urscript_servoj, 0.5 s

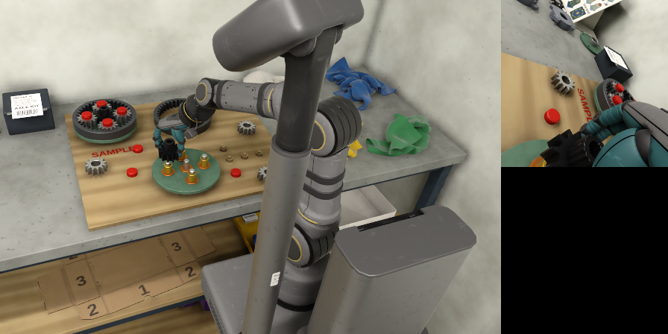R joints -18 -4 3 117 23 34 -36, 425 191 107, 0 0 -100, 75 66 0, 35, tips 13 13 104, 20 61 105, 6 60 106. Torso joints 448. Base. Camera -464 419 814, 69 -35 -63, -38 -92 10
servoj([-0.3130, -0.0779, 0.0442, 2.0405, 0.3989, 0.5986, -0.6250])
rq_move(144)
set_thumb([0.013, 0.013, 0.104])
set_index([0.020, 0.061, 0.105])
set_middle([0.006, 0.060, 0.106])
set_torso([0.448])
set_base([0.000, 0.000, 0.0000])

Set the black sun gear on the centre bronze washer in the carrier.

servoj([-0.2624, -0.0937, -0.0277, 2.0773, 0.4478, 0.6090, -0.7273])
rq_move(192)
set_thumb([0.014, 0.037, 0.099])
set_index([0.019, 0.050, 0.102])
set_middle([0.005, 0.047, 0.101])
set_base([0.000, 0.000, 0.0002])
